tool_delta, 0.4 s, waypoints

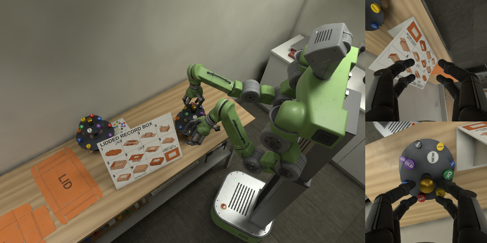R 105 1096 980, 1 100 0, -93 1 -37, 40, tips 19 -28 146, 18 28 147, -18 28 146, -18 -28 146. L 73 1014 690, -56 83 -4, 8 0 -100, 46, tips 19 31 147, 18 -31 146, -18 -31 147, -18 31 146. Base. Camera 1324, 3 79 61, 100 -4 0

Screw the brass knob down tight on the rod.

R508515499500499390501t500500500i500500500m500500500r500500500 L500500500500500500499t500499500i500500500m500500500r500500500 B500500500
